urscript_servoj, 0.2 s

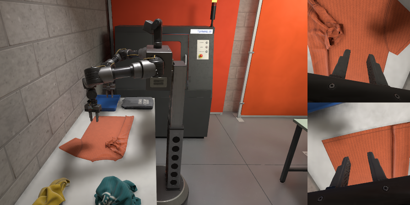R joints 83 40 -105 102 -72 -10 63, 481 -290 224, 0 0 -100, -100 2 0, 35. L joints 88 23 -114 95 -66 -4 61, 508 187 223, 0 0 -100, 98 -19 0, 35. Torso joints 945. Base. Camera 99 1546 934, -2 -92 -39, -100 2 1
servoj([1.4417, 0.7020, -1.8289, 1.7879, -1.2576, -0.1673, 1.0963]) # right
rq_move(173) # right
servoj([1.5336, 0.4022, -1.9870, 1.6631, -1.1435, -0.0718, 1.0649]) # left
rq_move(175) # left
set_torso([0.945])
set_base([0.000, 0.000, 0.0000])

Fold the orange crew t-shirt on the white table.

servoj([1.4389, 0.6929, -1.8301, 1.7596, -1.2538, -0.1574, 1.0783]) # right
servoj([1.5298, 0.3945, -1.9894, 1.6338, -1.1399, -0.0590, 1.0461]) # left
set_base([0.033, 0.000, -0.0013])
